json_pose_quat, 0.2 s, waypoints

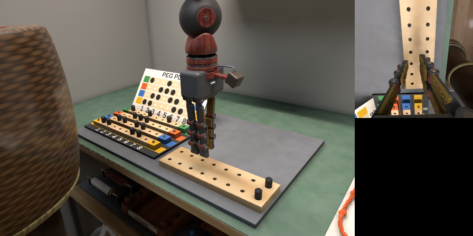R 296 -369 82, 0 -1 -100, -97 26 0, 26. Camera -222 -580 386, 81 44 -39, 45 -89 -6
{"arm": {"position": [0.296, -0.369, 0.082], "rotation": [0.004, 0.608, -0.794, 0.003], "gripper": 0.026}}

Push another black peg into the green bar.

{"arm": {"position": [0.289, -0.406, 0.080], "rotation": [0.003, 0.608, -0.794, 0.002]}}
